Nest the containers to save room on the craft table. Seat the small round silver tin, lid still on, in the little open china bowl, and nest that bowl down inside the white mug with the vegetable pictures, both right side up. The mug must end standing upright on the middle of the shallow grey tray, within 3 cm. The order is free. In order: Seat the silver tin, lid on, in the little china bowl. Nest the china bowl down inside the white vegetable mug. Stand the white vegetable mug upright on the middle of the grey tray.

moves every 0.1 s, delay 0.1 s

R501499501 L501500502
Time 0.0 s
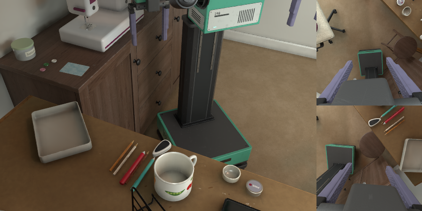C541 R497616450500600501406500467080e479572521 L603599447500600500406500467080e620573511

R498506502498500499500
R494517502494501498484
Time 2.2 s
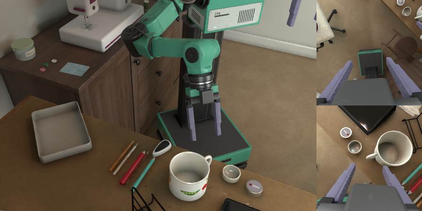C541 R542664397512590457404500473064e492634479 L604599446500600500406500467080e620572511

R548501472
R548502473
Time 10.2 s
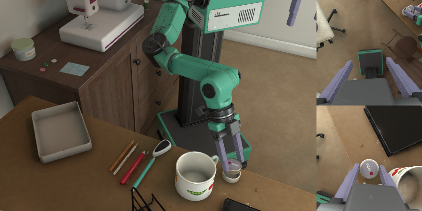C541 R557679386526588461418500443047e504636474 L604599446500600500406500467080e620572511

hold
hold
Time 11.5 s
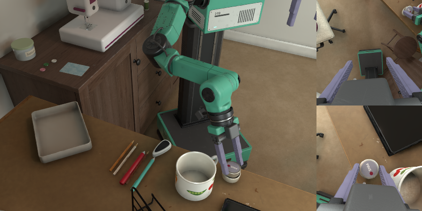C541 R557683386526588461418500443047e505638474 L603599446500600500406500467080e620572511

R500504501
R500503501
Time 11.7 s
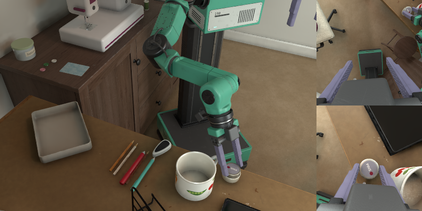C541 R557684386526588461418500443047e505638474 L603599446500600500406500467080e620572511

hold
R500500501
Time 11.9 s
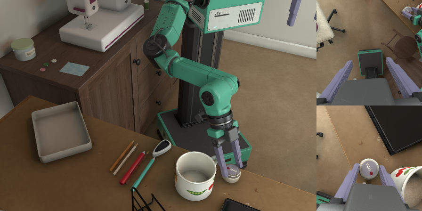C541 R557685386526588461418500443047e505639474 L603599447500600500406500467080e620572511

hold
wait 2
R501499502500500500514
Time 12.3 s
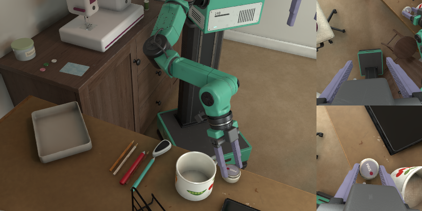C541 R557685386527588461418500443047e505639474 L603599447500600500406500467080e620572511

hold
R500499501
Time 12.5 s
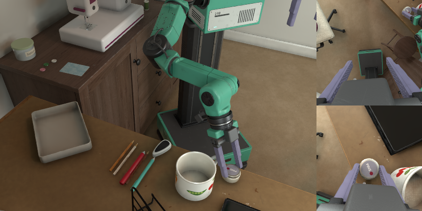C541 R557685386527588461418500443061e505639474 L603599446500600500406500467080e620572511

hold
R500501501502500501500
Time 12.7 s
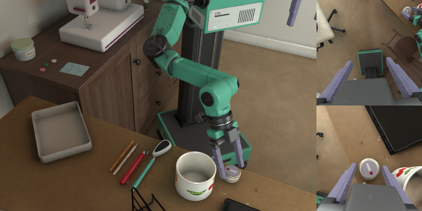C541 R557685386527588461418500443061e505639474 L603599446500600500406500467080e620572511

R500506502506500504500
R500508503509500506500
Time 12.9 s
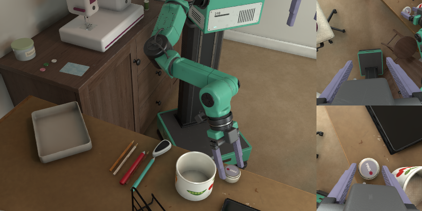C541 R557687386525590465418500443061e507638473 L603599447500600500406500467080e620572511

R500509503509500507500
R500506503507500506500
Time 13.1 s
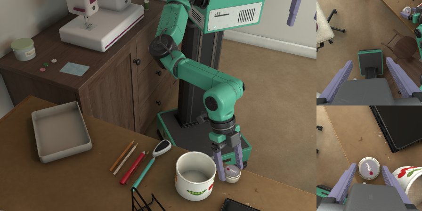C541 R557689386520594472418500443061e512636471 L603599446500600500406500467080e620572511

R500502502
hold
